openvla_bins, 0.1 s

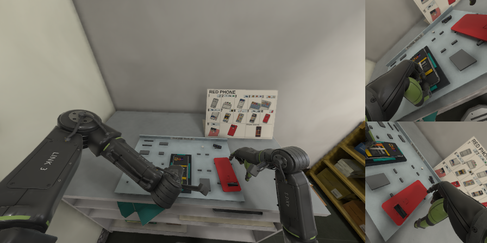R 246 203 535, -1 79 62, -37 -57 73, 61, tips 15 -5 124, 15 98 125, 6 44 74, -10 40 66, -22 39 59. L -19 270 526, 1 78 62, -7 62 -78, 2, tips 17 -34 104, 18 -60 105, 6 -43 75, -10 -40 66, -22 -39 60. Base. Camera 558, 0 -79 -61

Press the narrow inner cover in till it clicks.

128 128 128 128 128 128 161 128 128 128 128 128 128 128 128 128 128 128 128 128 128 128 128 128 128 128 128 128 9 129 125 127 129 130 126 128 128 128 128 128 127 129 128 127 128 128 128
